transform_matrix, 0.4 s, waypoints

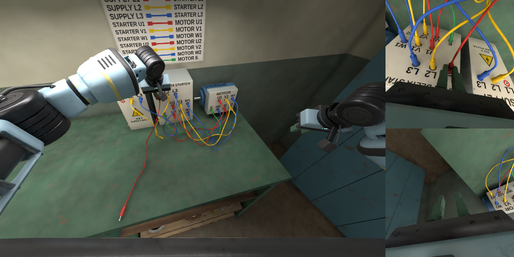R 501 -389 1008, 48 -11 -87, 22 97 0, 26. L 705 158 1020, 47 12 -87, -26 97 -1, 10. Base. Head 0 46. Camera 177 0 1348, 70 0 -72, 0 -100 0
right matrix: -0.849 0.223 0.480 0.501 0.195 0.975 -0.109 -0.389 -0.492 0.001 -0.871 1.008; gripper: 0.026
left matrix: -0.841 -0.260 0.475 0.705 -0.231 0.966 0.119 0.158 -0.490 -0.009 -0.872 1.020; gripper: 0.010
base: 0.000 0.000 0.000
head: 0.000 0.801

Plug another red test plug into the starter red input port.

right matrix: -0.849 0.223 0.479 0.501 0.195 0.975 -0.109 -0.389 -0.491 0.001 -0.871 1.007
left matrix: -0.841 -0.251 0.480 0.708 -0.224 0.968 0.114 0.159 -0.493 -0.012 -0.870 1.020; gripper: 0.023
head: 0.010 0.797
